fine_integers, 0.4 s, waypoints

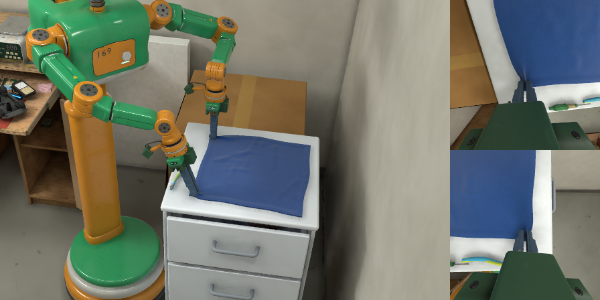R 474 37 17, 27 23 -94, 64 -77 0, 5. L 295 237 15, 1 0 -100, 67 -74 0, 5. Camera 1428 -646 1085, -61 50 -62, 61 79 5
47409,3674,1669,-27984,-10106,-5093,467,29470,23667,1495,29305,11266,109,455

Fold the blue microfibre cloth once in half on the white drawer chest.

47505,3810,2565,-28049,-10276,-4839,597,29645,23669,2568,29380,11146,-110,559
